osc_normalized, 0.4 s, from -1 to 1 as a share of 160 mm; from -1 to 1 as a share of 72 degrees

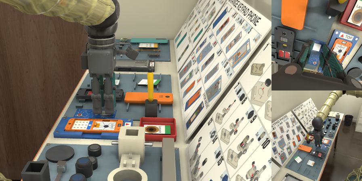R 592 -62 31, 0 0 -100, 0 -100 0, 30. Base. Camera 726 -852 404, -6 92 -39, 100 7 0

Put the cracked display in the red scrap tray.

[0.030, -0.184, 0.127, -0.005, 0.002, 0.000, 0.58, 0.000, 0.000, 0.000]
